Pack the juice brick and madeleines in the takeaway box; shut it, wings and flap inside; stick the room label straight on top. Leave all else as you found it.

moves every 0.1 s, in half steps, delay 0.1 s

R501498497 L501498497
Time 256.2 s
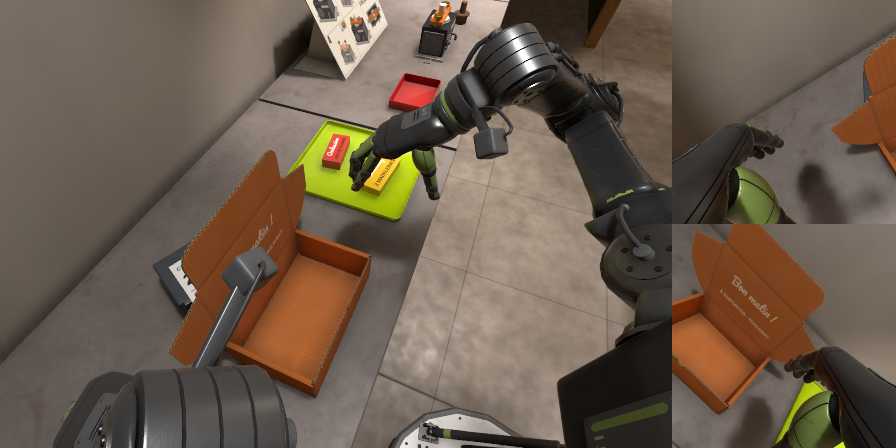C552 R520599343499600500403499523096t515488623i521606624m504606625r487607622l472604602e598589374 L458592262500600500597500478096t515512623i521394624m504394625r487393622l472396602e486571185

B498497494
B492491479
B485483461
B481477450
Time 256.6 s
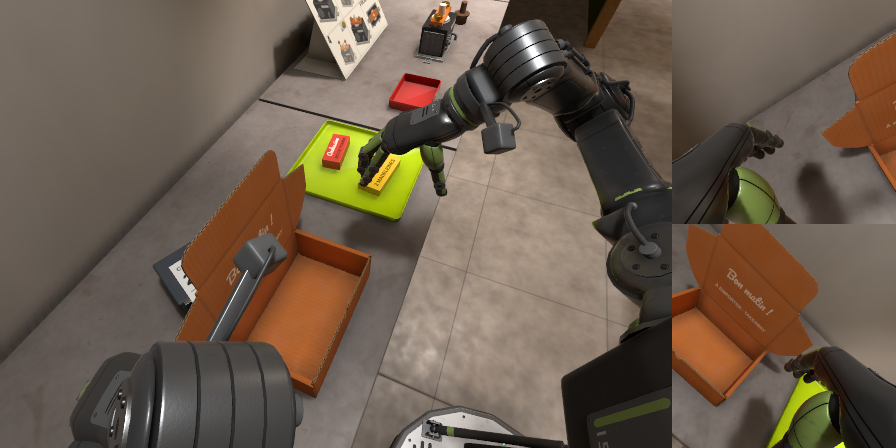C552 R529599348500600501404500529096t515488623i521606624m504606625r487607622l472604602e611589376 L463592272501600501596500472096t515512623i521394624m504394625r487393622l472396602e487571194

B479476447
B482479454
B488486470
B496495488
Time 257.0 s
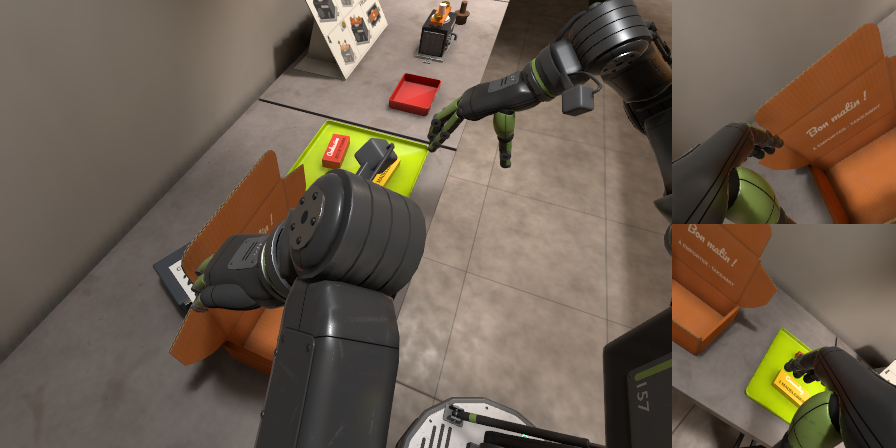C552 R557599364499600500409499541096t515488623i521606624m504606625r487607622l472604602e638589379 L481591297499600500591501459096t515512623i521394624m504394625r487393622l472396602e491571214

hold
hold
hold
hold
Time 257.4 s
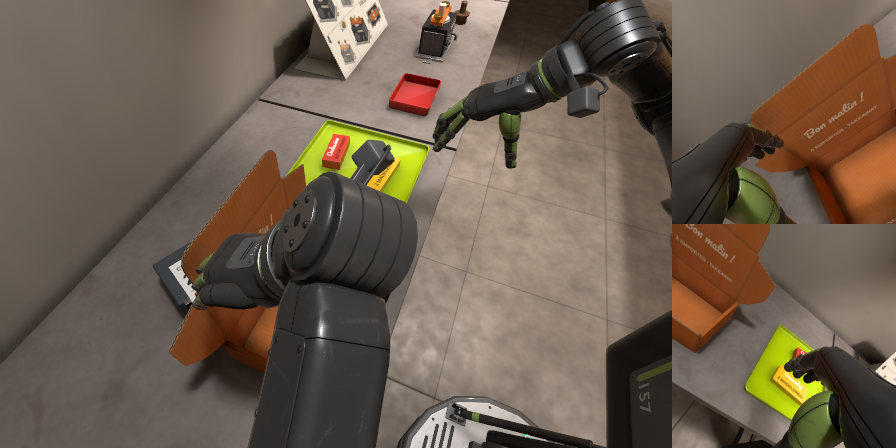C552 R554599362500600500409500541096t515488623i521606624m504606625r487607622l472604602e638589378 L477592295501600501591500459096t515512623i521394624m504394625r487393622l472396602e491572214

hold
hold
hold
R498496494
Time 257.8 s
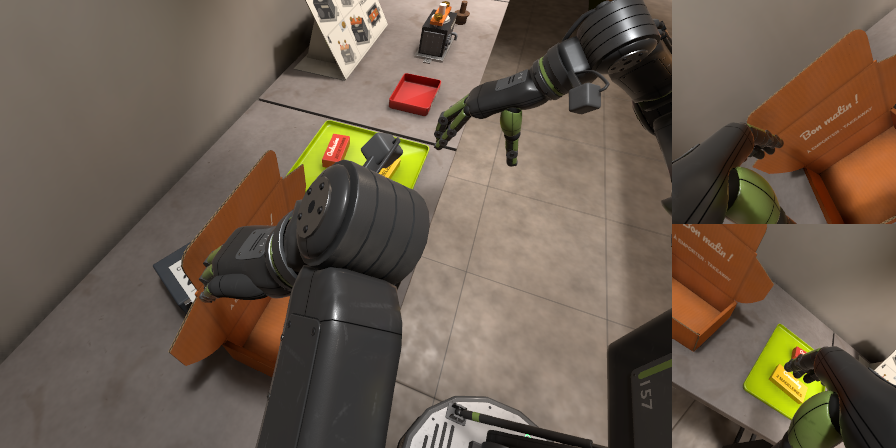C552 R556599363499600500409499541096t515488623i521606624m504606625r487607622l472604602e638589378 L479592296500600500591500459096t515512623i521394624m504394625r487393622l472396602e491571215

hold
R497500503502500499500t500508501i500493501m500492500r500492500l500494503
R481510517506500498500t500512501i500488501m500488500r500488500l500491505e467526509
R462518532509498497500t500507501i500493501m500488500r500489500e443546513
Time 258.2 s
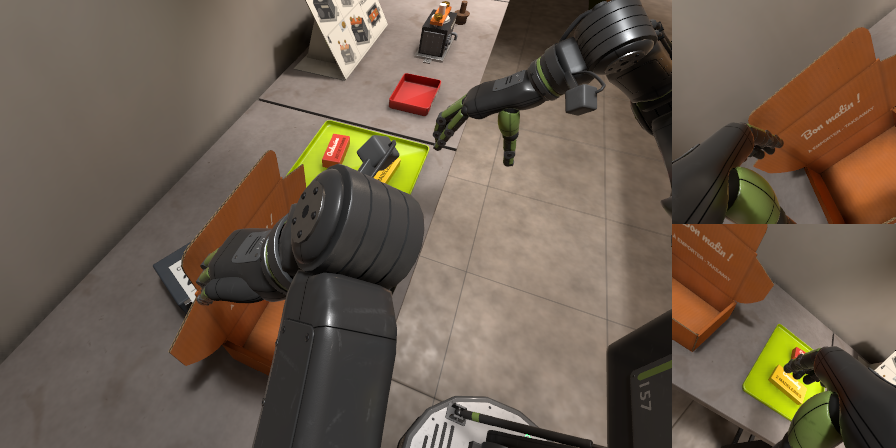C552 R554600365500600502409499541088t515495624i521598626m504599625r488599622l472599605e635592379 L479592296500600500591500459096t515512623i521394624m504394625r487393622l472396602e491571215

R444526547513496495500t500505500i500496500m500495500r500495500l501495502
R435534556515496495500t500505501i500498500m500499500r500498500
R431534558517496494500t500501500i500500499m500499500l500501499
R434534559517496494500t500504500i500499500m500498500l500501500
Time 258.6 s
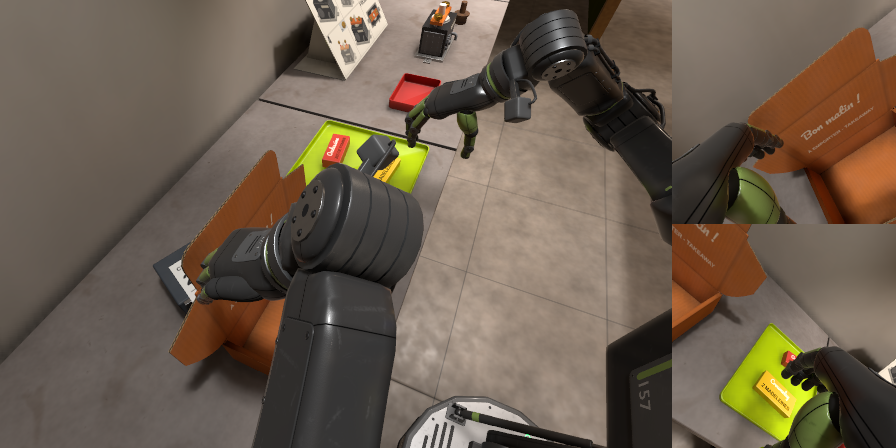C552 R540607377504599512408499539078t515501625i521594625m504594625r488594622l473594607e621601381 L479592296500600500591500459096t515512623i521394624m504394625r487393622l472396602e491572215

R434534559517496494500t500499500m500499500
R434534561518496496500t500504500i500496500m500499500l500499501
R432534561520496495500t500499500i500499500m500501500
R432536561520496495500
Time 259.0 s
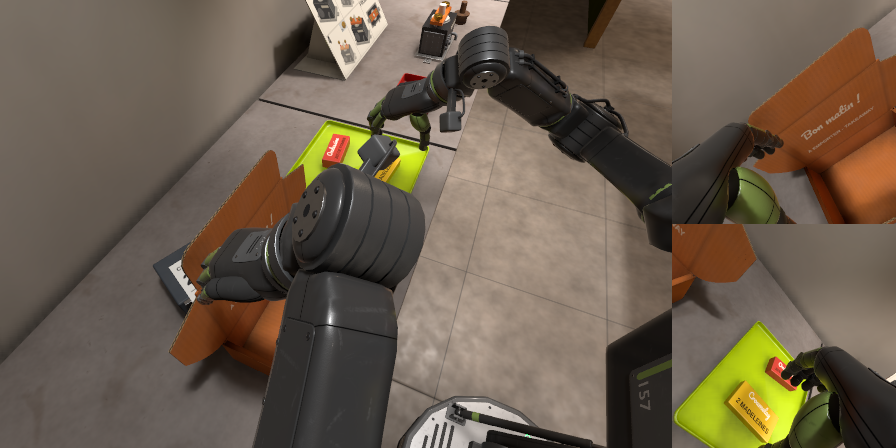C552 R525615392509597524407500536074t515503625i521591625m504592625r488594622l472595607e608607380 L479592296500600500591500459096t515512623i521394624m504394625r487393622l472396602e491571214

R432534561518496496500
R434534561518496496500
R432534561518496496500
R432534561518496496500
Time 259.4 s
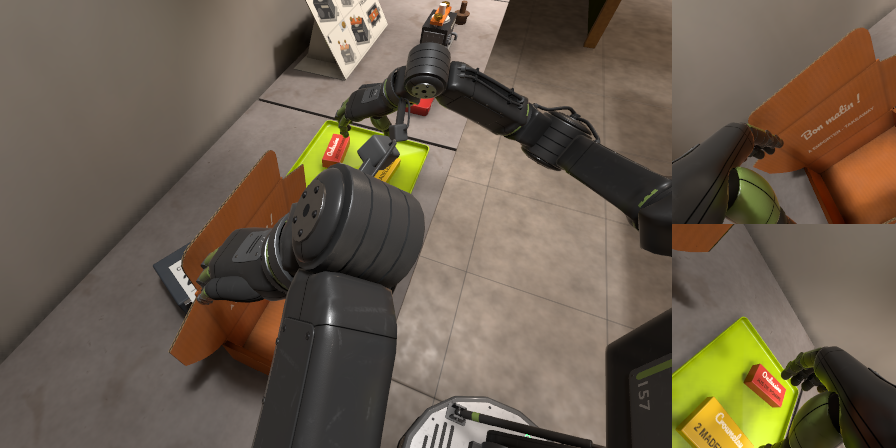C552 R510623406512593535406500533077t515501625i521593625m504593625r488594622l472595607e596609377 L479592296500600500591500459096t515512623i521394624m504394625r487393622l472396602e491571214

R434534561518496496500
R439532557518498496500
R452524546514498497500
R466516531510498499500
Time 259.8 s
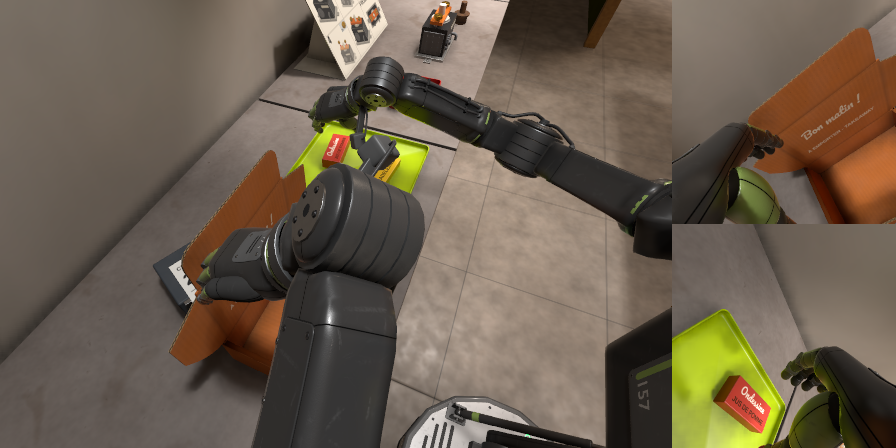C552 R497630418516588545405501531077t515501625i521593625m504593625r488594622l472595607e583609373 L479592296500600500591500459096t515512623i521394624m504394625r487393622l472396602e491571214

R486506515506498500500
hold
hold
R501498497
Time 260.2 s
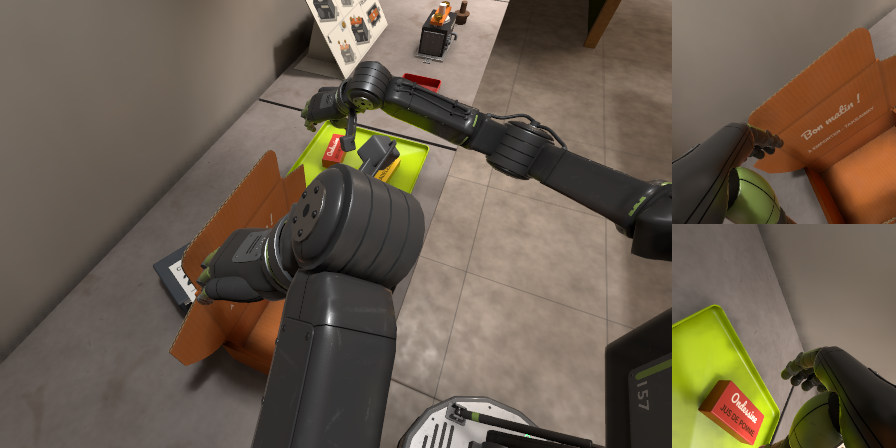C552 R495631421516586548405500531077t515501625i521593625m504593625r488594622l472595607e581609373 L479592296500600500591500459096t515512623i521394624m504394625r487393622l472396602e491571214

R500502500t500503500i500495500m500495500r500495500l500496502
R503518508
R505536515500498500500t500503500i500495500m500495500r500495500l500496501
R510554522500496500500t500503500m500497500r500497500l500497501
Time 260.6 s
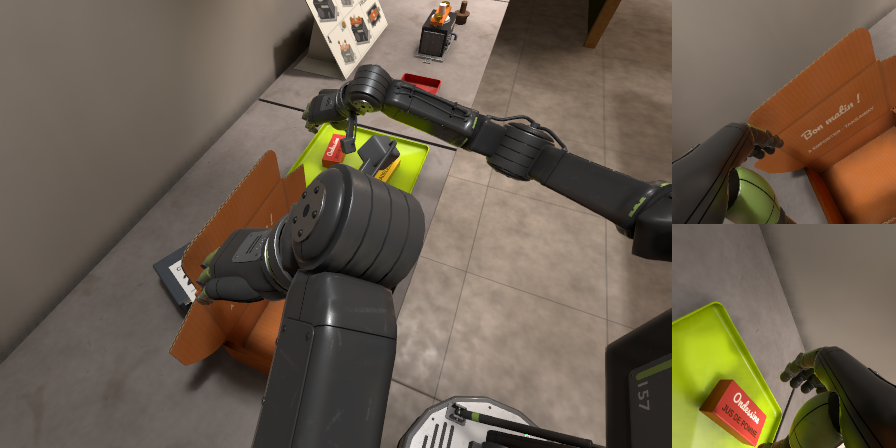C552 R495635423515586548405500530069t515504625i521588625m504589625r488589622l472590609e582610372 L479592296500600500591500459096t515512623i521394624m504394625r487393622l472396602e491571214

R510560524t500503500
R508556518501498502500t500501500i500499500
R506548511t500499500
R505542507t500502500i500498500m500499500
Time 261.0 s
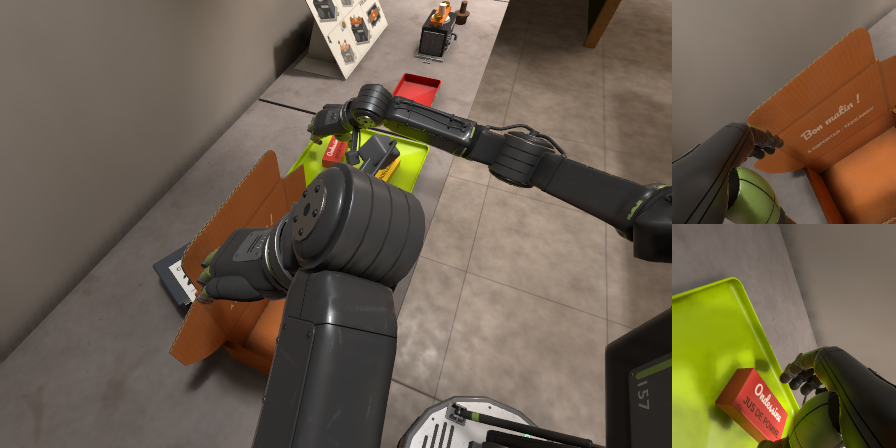C552 R497648428514587548404500528066t515506625i521586625m504587625r488587622l472588609e584615372 L479592296500600500591500459096t515512623i521394624m504394625r487393622l472396602e491571214

R503530503t500508500i500496500m500497500
R502516499t500514500i500493500m500496500
Rt500499500i500502500m500501500
Rm500502500
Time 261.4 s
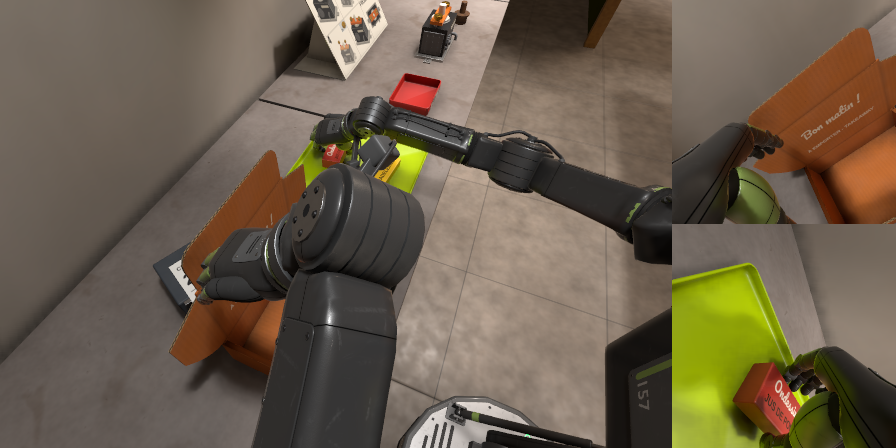C552 R497653429514587548404500528053t515515625i521582625m504584625r488587622l472588609e584617371 L479592296500600500591500459096t515512623i521394624m504394625r487393622l472396602e491571214

hold
hold
hold
R502494495
R502492495
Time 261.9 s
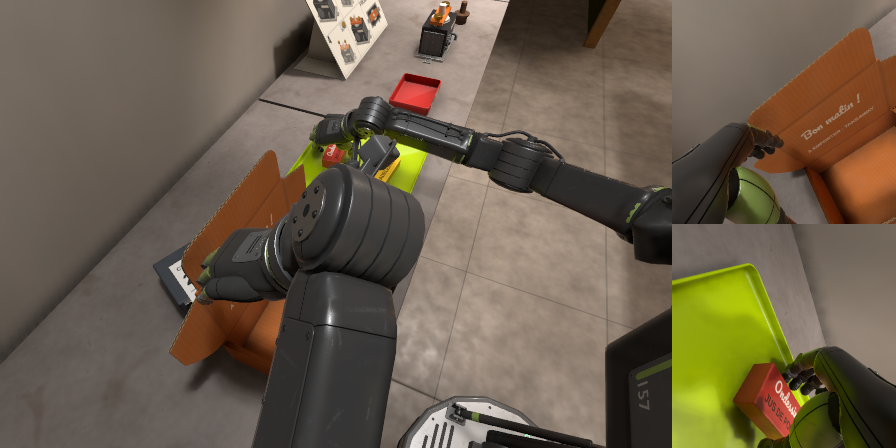C552 R497653428514587548404500528064t515508625i521586625m504586625r488587622l472588609e584617371 L479592296500600500591500459096t515512623i521394624m504394625r487393622l472396602e491571214

hold
hold
hold
Rt500504500i500495500m500495500r500495500l500496500
R502496499
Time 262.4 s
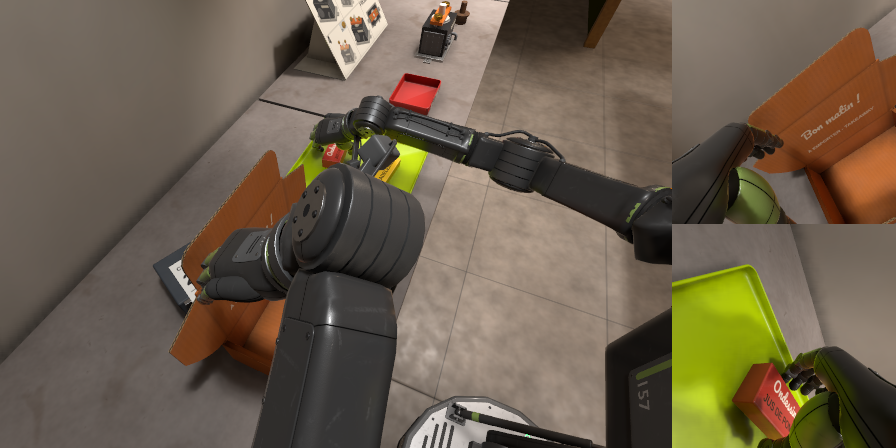C552 R497652428514587548404500528062t515508625i521585625m504585625r488586622l472587610e584616371 L479592296500600500591500459096t515512623i521394624m504394625r487393622l472396602e491571214

Ri500495500m500495500r500495500l500497500
R502496499t500503500i500495500m500495500r500495500l500497500
R502496499t500503500i500495500m500495500r500495500l500496500
R503496501t500503500i500495500m500495500r500495500
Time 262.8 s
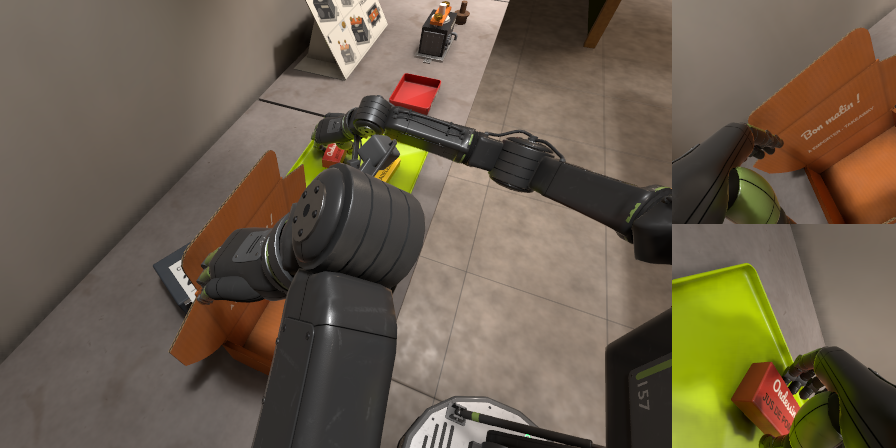C552 R497652429514587548404500528051t515513625i521578625m504578625r488579622l472582610e584616371 L479592296500600500591500459096t515512623i521394624m504394625r487393622l472396602e491571214

Rt500504500i500495500m500495500r500495500l500497500
R502494499t500504500i500495500m500495500r500495500l500497500
R501476497t500505500i500495500m500495500r500495500l500497500
R502454493500498500500t500504499i500498499m500499499r500495500l500493500
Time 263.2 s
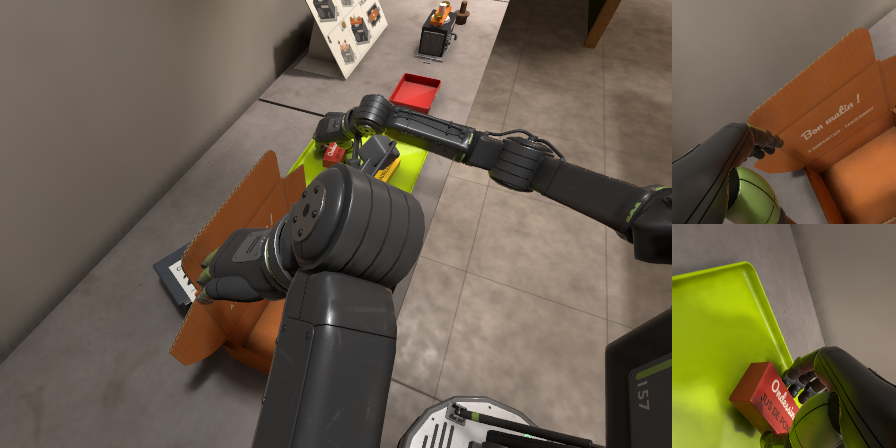C552 R497651429514587548404500528044t515514625i521574626m504574626r488573622l472578610e584616371 L479592296500600500591500459096t515512623i521394624m504394625r487393622l472396602e491571214

R499434484500490500500t500510498i500497499m500499499
R496426476500482500500t500516498i500494499m500498499
R496436476500482500500t500515498i500493499m500496499
R497456478500486500500i500490499m500494499r500498500l500498500
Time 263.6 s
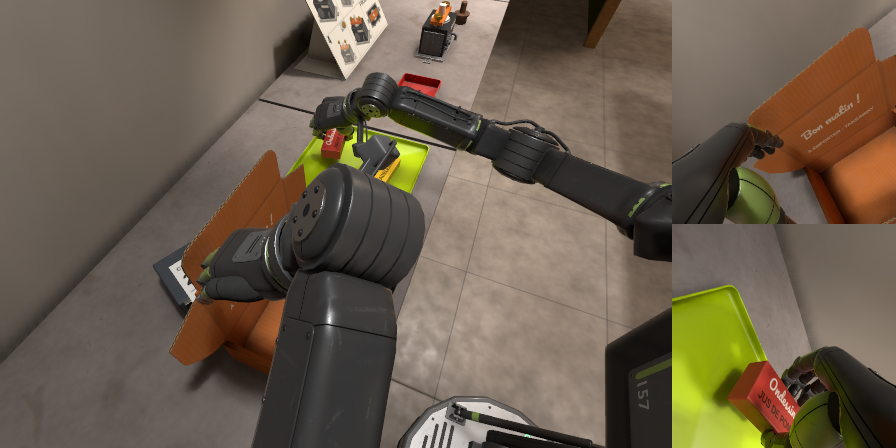C552 R496637425509587549402500518043t516517624i521575625m504575625r488570622l472572610e585612373 L479592296500600500591500459096t515512623i521394624m504394625r487393622l472396602e491571214

R500476487500492500500m500493498r500497500l500497500
Rt500514497
R501496497r500497499
hold
